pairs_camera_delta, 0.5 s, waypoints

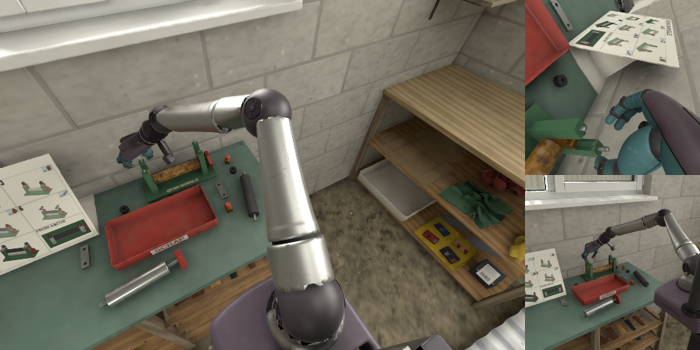R -420 -50 857, -25 25 94, -87 36 -33, 44, tips 15 17 124, 24 76 125, 6 76 125, -10 40 66, -21 39 59. Base. Camera 803, 0 -63 -78

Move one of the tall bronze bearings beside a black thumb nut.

position x=+1 y=+33 z=+40 grip=-13 thumb thumb_x=+1 thumb_y=+9 thumb_z=-1 index index_x=+0 index_y=-7 index_z=-1 middle middle_x=+0 middle_y=-7 middle_z=-1 ring ring_x=+0 ring_y=+0 ring_z=+0 little little_x=+0 little_y=+0 little_z=+0
